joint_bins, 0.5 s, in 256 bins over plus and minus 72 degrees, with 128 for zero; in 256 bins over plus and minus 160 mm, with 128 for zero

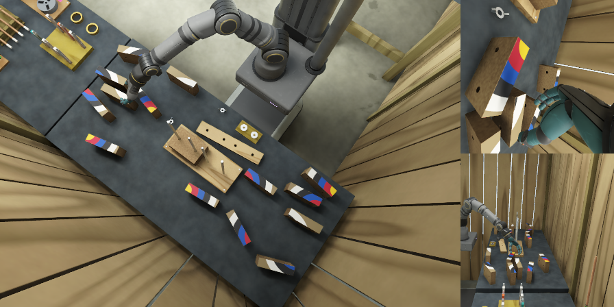R joints 54 38 20 83 -11 16 -81, 529 -389 145, 11 -74 -67, 87 40 -29, 55, tips 13 6 104, 18 73 106, 3 72 105. Torso joints 507. Base. Camera 662 232 1296, -16 -11 -98, -60 80 0

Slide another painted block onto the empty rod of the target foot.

114 152 106 95 132 133 160 174 128 128 128 128 128 128 128 128 128 128 128 128 128
